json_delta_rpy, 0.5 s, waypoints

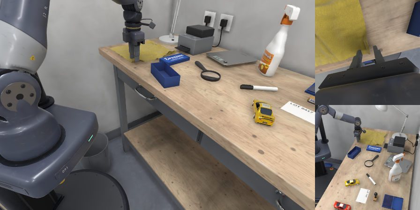R 179 491 931, 0 1 -100, 77 -64 0, 36. Camera 466 -232 1224, -18 79 -59, 97 25 4

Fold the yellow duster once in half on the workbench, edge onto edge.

{"arm": {"position": {"x": 0.0, "y": -0.7, "z": -16.8}, "grip": 0.00}}
